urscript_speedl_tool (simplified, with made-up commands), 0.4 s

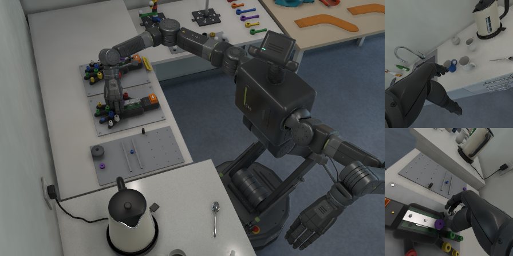R -270 1312 1148, 0 100 1, 17 0 -99, 21, tips 13 32 123, 23 68 125, 6 68 125, -10 40 66, -21 39 59. L 356 1052 479, 0 100 0, 83 0 55, 96, tips 15 12 123, 21 -106 124, 4 -106 125, -13 -107 122, -28 -104 102. Base. Camera 2250, 3 78 62, 100 -4 0

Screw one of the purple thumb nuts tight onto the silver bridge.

right: speedl(in_tool([0.022, -0.035, 0.001, 0.00, 0.00, 0.00]), a=5)
right: rq_move(180)
right: set_thumb([0.006, -0.011, 0.001])
right: set_index([0.000, 0.000, 0.000])
right: set_middle([0.000, 0.000, 0.000])
right: set_ring([0.000, 0.000, 0.000])
right: set_little([0.000, 0.000, 0.000])
left: speedl(in_tool([0.001, -0.001, 0.000, 0.00, 0.00, 0.00]), a=5)
left: rq_move(0)
left: set_thumb([0.000, 0.000, 0.000])
left: set_index([0.000, 0.000, 0.000])
left: set_middle([0.000, 0.000, 0.000])
left: set_ring([0.000, 0.000, 0.000])
left: set_little([0.000, 0.000, 0.000])
set_base([0.000, 0.000, 0.000])
